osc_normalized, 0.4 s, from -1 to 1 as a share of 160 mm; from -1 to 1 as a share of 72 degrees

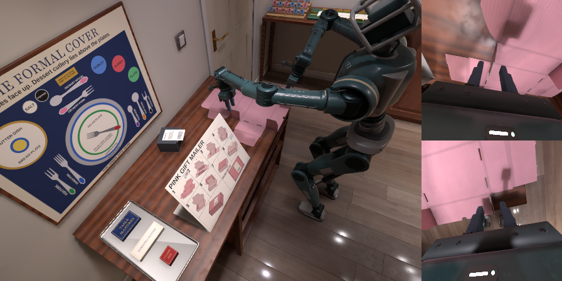R 392 -3 109, 29 3 -96, 16 -99 2, 36. L 587 273 98, -20 -4 -98, 18 -98 0, 36. Base. Camera -29 1055 978, 48 -45 -76, -77 -63 -11

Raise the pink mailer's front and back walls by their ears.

[-0.283, -0.029, -0.079, 0.051, -0.256, 0.005, 0.35, 0.000, 0.000, 0.000, 0.000, 0.000, 0.000, 0.35, 0.000, 0.000, 0.000]
